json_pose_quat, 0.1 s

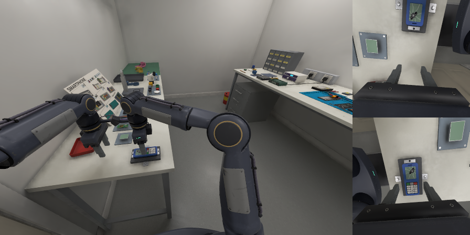R 443 68 73, 0 0 -100, 100 -2 0, 66. L 446 238 83, 0 0 -100, -100 2 0, 52. Base. Camera 59 -14 497, 80 -14 -59, -17 -98 0
{"right": {"position": [0.443, 0.068, 0.073], "rotation": [0.001, 0.715, 0.699, -0.002], "gripper": 0.066}, "left": {"position": [0.446, 0.238, 0.083], "rotation": [0.001, 0.700, -0.714, 0.001], "gripper": 0.052}, "base": [0.000, 0.000, 0.000]}

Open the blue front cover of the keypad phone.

{"right": {"position": [0.444, 0.069, 0.052]}, "left": {"position": [0.446, 0.238, 0.082]}}
